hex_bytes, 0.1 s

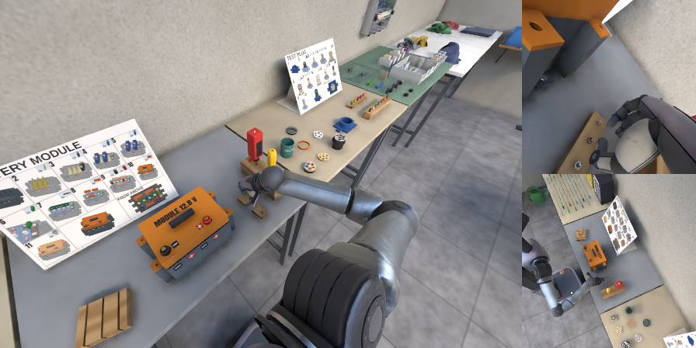R -47 602 422, -1 100 0, -69 -1 72, 10, tips 14 24 90, 15 55 91, 5 36 62, -9 34 55. Base. Head -48 49. Camera 643, 0 75 66, 100 0 0

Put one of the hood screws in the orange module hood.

7FB7F6862800800800DF1800800800800800800800800800800800800800800800800800
